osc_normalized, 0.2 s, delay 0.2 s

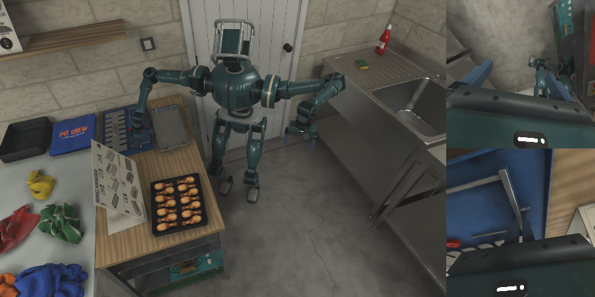R 382 -551 841, 25 -25 -94, 80 59 5, 8. L 351 410 1099, 0 0 -100, 0 -100 0, 110. Base. Camera 1244 399 1998, -63 -26 -73, -33 94 -6

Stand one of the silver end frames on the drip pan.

[-0.005, -0.003, 0.119, 0.000, 0.001, -0.007, 1.00, 0.000, 0.000, 0.000, 0.000, 0.000, 0.000, -1.00, 0.000, 0.000, 0.000]
